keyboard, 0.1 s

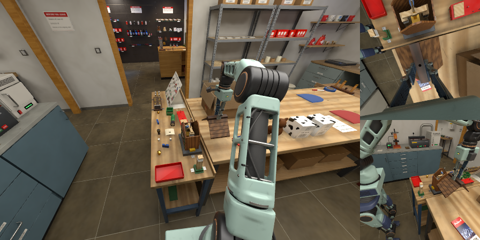R 240 462 636, 0 100 -1, -18 0 98, 27. Base. Camera 738, 0 62 78, 100 0 0

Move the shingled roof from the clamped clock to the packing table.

> d10 f21 w1 x27
